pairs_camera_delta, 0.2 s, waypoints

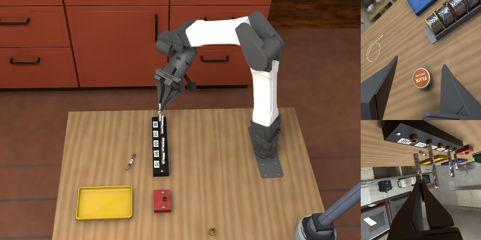R -58 -39 1386, -50 86 -9, 82 45 -35, 7. L 111 494 924, -84 34 42, 39 -14 91, 75. Camera 1129, 4 -65 -76

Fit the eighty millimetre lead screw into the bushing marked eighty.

R: position x=+3 y=-4 z=+5 rotation rx=-0.9 ry=-1.4 rz=+1.3 grip=-5 | L: position x=+0 y=+0 z=+0
